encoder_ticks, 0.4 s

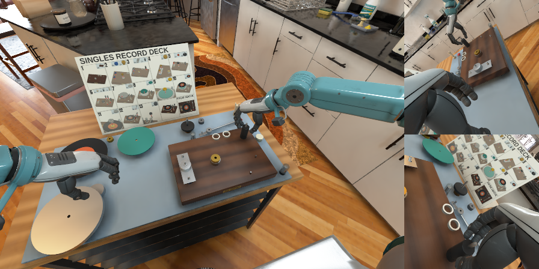R joints 76 68 -83 104 74 -44 7, 510 -305 106, -1 -1 -100, 85 52 -1, 31, tips 15 24 124, 24 70 125, 6 70 125. L joints 47 51 -39 130 74 -77 -4, 390 148 173, 1 1 -100, -41 91 0, 50, tips 15 -15 124, 24 -80 125, 6 -79 125. Torso joints 308. Base. Head -18 49. Camera 143 -24 561, 63 -20 -75, -30 -95 0
2911,2824,1103,3235,2892,1553,2133,31,15,24,124,24,70,125,6,70,125,2586,2627,1599,3529,2885,1172,2004,50,15,-15,124,24,-80,125,6,-79,125,308,0,0,2048,1846,2601

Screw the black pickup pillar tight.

2919,2741,1134,3014,3310,1397,1409,31,14,24,124,24,69,125,6,70,125,2585,2628,1598,3528,2884,1174,2003,50,15,-15,124,24,-80,125,6,-79,125,308,0,0,2048,1846,2601
